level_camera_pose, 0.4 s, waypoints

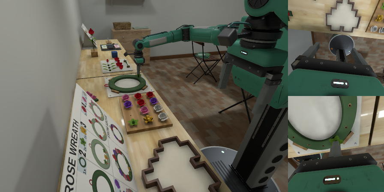R -38 458 1124, -1 100 0, -28 -1 96, 0. L 237 195 339, 0 100 0, -22 0 98, 110. Camera 520, 0 51 86, 100 -1 0
R490614531499600500472499596000 L559549335500600500478500598110

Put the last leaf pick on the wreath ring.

R490602516499600500472500596061
